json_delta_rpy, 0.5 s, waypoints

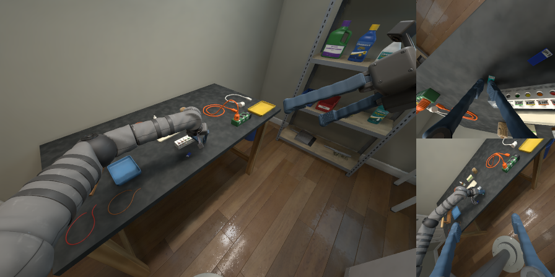R 420 -213 1255, 47 49 -73, 27 -87 -41, 124. L 728 77 883, 46 -11 -88, -7 98 -16, 8. Camera 104 5 1435, 76 5 -65, 6 -100 0

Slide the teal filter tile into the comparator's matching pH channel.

{"right": {"position": {"x": -0.3, "y": -0.1, "z": -0.1}, "rotation": {"roll": 0.1, "pitch": 0.0, "yaw": 0.0}}, "left": {"position": {"x": -5.8, "y": -4.9, "z": -10.8}, "rotation": {"roll": 1.7, "pitch": 6.3, "yaw": 0.1}, "grip": 0.07}}
